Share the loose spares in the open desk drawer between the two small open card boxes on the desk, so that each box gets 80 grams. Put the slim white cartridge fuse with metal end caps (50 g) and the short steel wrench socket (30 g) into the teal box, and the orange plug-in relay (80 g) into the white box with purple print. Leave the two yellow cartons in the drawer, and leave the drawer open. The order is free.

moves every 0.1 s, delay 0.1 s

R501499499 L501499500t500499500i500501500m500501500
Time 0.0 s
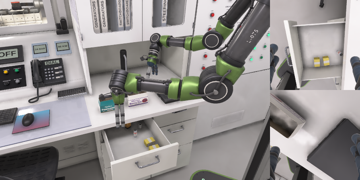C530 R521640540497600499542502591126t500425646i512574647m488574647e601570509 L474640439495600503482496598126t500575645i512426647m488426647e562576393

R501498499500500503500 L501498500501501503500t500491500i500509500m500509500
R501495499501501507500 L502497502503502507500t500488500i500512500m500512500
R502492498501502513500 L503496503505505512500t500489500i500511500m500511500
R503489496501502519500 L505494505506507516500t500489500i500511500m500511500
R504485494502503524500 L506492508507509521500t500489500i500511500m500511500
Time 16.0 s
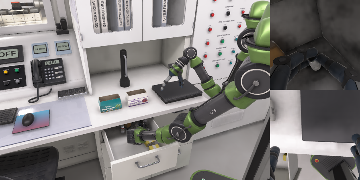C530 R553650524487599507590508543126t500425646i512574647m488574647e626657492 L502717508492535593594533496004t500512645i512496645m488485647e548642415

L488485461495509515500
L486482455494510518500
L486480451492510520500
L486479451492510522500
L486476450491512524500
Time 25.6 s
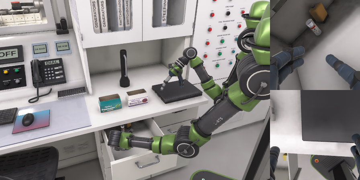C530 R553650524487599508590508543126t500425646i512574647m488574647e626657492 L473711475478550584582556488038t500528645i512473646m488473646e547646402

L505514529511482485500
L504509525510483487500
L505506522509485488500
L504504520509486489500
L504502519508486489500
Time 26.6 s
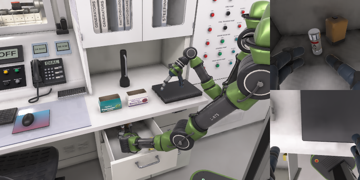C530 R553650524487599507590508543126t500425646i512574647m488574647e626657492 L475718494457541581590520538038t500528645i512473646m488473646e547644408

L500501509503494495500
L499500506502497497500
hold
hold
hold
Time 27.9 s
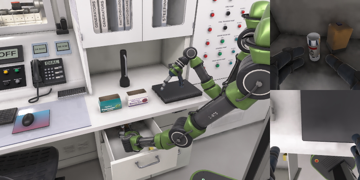C530 R553650524487599507590508543126t500425646i512574647m488574647e626657492 L475718497454540579588512545038t500528645i512473646m488473646e546643410

L498499503t500499500
L496499507t500495499i500503499m500504499
L495499509499500500500t500499500i500501500m500501500
L496499508499500499500t500495499i500504499m500504499
L498498505t500499501i500501501m500501501
L499498502t500497500i500502500m500502500
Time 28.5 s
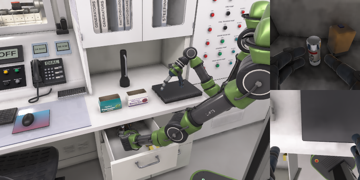C530 R553650524487599507590508543126t500425646i512574647m488574647e626657492 L473718500454541579588512545032t500525645i512476646m488475646e540638415

Lt500501501i500500501m500500501
Lt500497500i500502500m500503500
Li500502500
Lt500495500i500505500m500505500
Lt500496500m500505500
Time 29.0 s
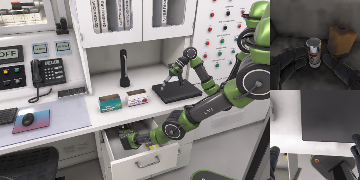C530 R553650524487599507590508543126t500425646i512574647m488574647e626657492 L473718501454541579588512545027t500522645i512478646m488478646e539637415

Lt500496500i500504500m500505500
Lt500496500i500505500m500505500
Lt500501500i500500501m500505500
Lt500501500i500499500m500502500
Lt500495498i500504498m500503499
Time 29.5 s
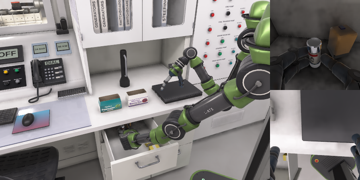C530 R553650524487599507590508543126t500425646i512574647m488574647e626657492 L473718501454541579588512545020t500519646i512481647m488484647e539637415

Lt500488496i500508497m500505498
Lt500485495i500510497m500508497
Lt500487495m500509496
Lt500489496i500510497m500510496
hold
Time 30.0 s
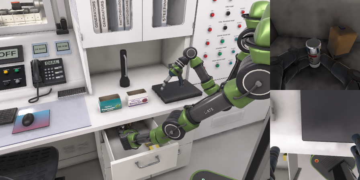C530 R553650524487599507590508543126t500425646i512574647m488574647e626657492 L473718501454541579588512545016t500516645i512482646m488484647e539637415

hold
L502498498
L503498496
L504498493
L506497491500501501500
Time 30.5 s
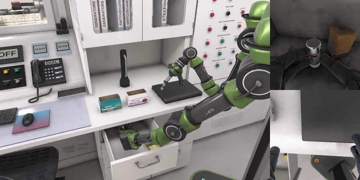C530 R553650524487599507590508543126t500425646i512574647m488574647e626657492 L473718500454541579589512545016t500516645i512482646m488484646e541639413

L506497490499503503500
L506498489499505505500
L505499490498507506500
L504499490498508506500
L504499490498508505500
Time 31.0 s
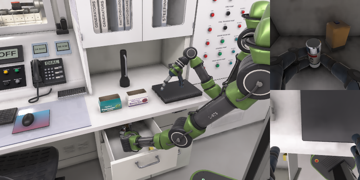C530 R553650524487599507590508543126t500425646i512574647m488574647e626657492 L475718496457540581590517539016t500516645i512482646m488484646e545643410

L504498490498509505500
L505498490498509505500
L504497490497509505500
L504496489497509504500
L504494487496510503500
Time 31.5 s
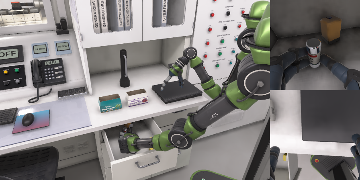C530 R553650524487599507590508543126t500425646i512574647m488574647e626657492 L477717492466540585593526525016t500516645i512482646m488484646e545643407

L503489483494510502500
L502482477492510500500
L500473466489508497500
L499466457487505494500
L499461451488499491500
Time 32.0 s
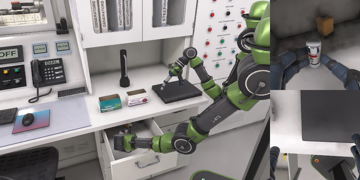C530 R553650524487599507590508543126t500425646i512574647m488574647e626657492 L477709481477551583596526510016t500516645i512482646m488484646e548647402

L499456450489493490500
L498450455492488490500
L496443463494486491500
L493438476497485493500
L489435490501485495500
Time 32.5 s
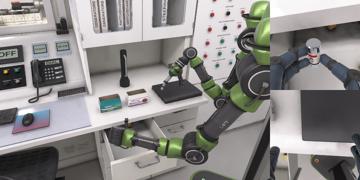C530 R553650524487599507590508543126t500425646i512574647m488574647e626657492 L476689463473564572596516522016t500516645i512482646m488484646e557651394

L485439507505485497500
L482446523509485499500
L479460537512487501500
L478473545514488503500
L479486548514489504500
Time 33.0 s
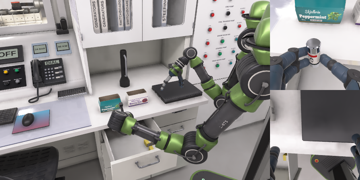C530 R553650524487599508590508543126t500425646i512574647m488574647e626657492 L468669470461558572591510541016t500516645i512482646m488484646e555651396

L481495546513490505500
L484504540511492505500
L487509532509493505500
L492514520506496504500
L497517509
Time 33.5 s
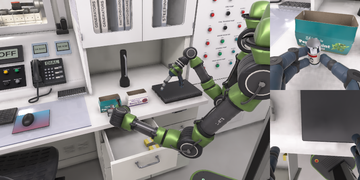C530 R553650524487599507590508543126t500425646i512574647m488574647e626657492 L460669489448543574584508554016t500516645i512482646m488484646e553649402

L500513502502499501500
L501507500
hold
hold
hold
Lm500511496
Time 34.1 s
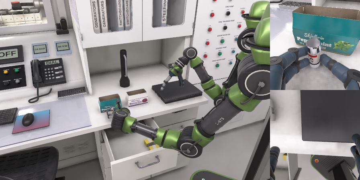C530 R553650524487599507590508543126t500425646i512574647m488574647e626657492 L460672489447541574583507555016t500516645i512482646m488484646e553649402

Lt500492498i500508498m500508497
Lt500497499i500503499m500503499
Lt500501500i500499500m500499500
Lt500502500i500498500m500498500
Lt500503500i500496500m500496500
Lt500504500i500496500m500496500
